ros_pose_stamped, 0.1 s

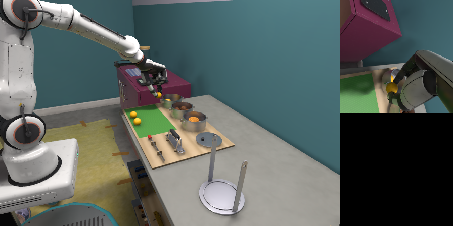R 603 313 107, 25 -22 -94, 69 72 2, 12, tips 21 44 176, 22 90 178, 9 63 91, -15 60 82, -31 58 74. Base. Camera 348 -704 508, 27 85 -45, 95 -30 0
pose: {position: {x: 0.6028, y: 0.3126, z: 0.1071}, orientation: {x: 0.370, y: 0.913, z: -0.054, w: 0.161}}
gripper: {position: 0.0117}
thumb: {thumb_x: 0.0214, thumb_y: 0.0437, thumb_z: 0.1763}
index: {index_x: 0.0220, index_y: 0.0900, index_z: 0.1782}
middle: {middle_x: 0.0094, middle_y: 0.0634, middle_z: 0.0915}
ring: {ring_x: -0.0146, ring_y: 0.0598, ring_z: 0.0821}
little: {little_x: -0.0310, little_y: 0.0584, little_z: 0.0741}
base: {forward: 0.0000, left: 0.0000, turn_left: 0.000}

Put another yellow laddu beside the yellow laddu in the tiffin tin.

pose: {position: {x: 0.6533, y: 0.3091, z: 0.1046}, orientation: {x: 0.351, y: 0.921, z: -0.046, w: 0.166}}
gripper: {position: 0.0000}
thumb: {thumb_x: 0.0215, thumb_y: 0.0501, thumb_z: 0.1747}
index: {index_x: 0.0228, index_y: 0.0833, index_z: 0.1766}
middle: {middle_x: 0.0093, middle_y: 0.0635, middle_z: 0.0913}
ring: {ring_x: -0.0149, ring_y: 0.0602, ring_z: 0.0820}
little: {little_x: -0.0305, little_y: 0.0584, little_z: 0.0739}
